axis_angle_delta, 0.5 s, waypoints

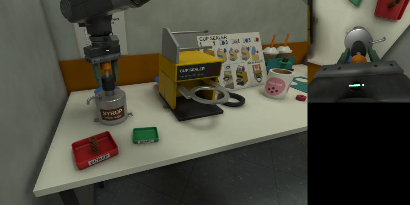R 788 22 162, 0 0 -100, 11 99 0, 55. Camera 306 355 372, 55 -68 -48, -78 -62 -2

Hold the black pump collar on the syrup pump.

position: 0.0 0.0 0.0; rotation: 0.27 -0.08 0.96 1.6; gripper: 3.5
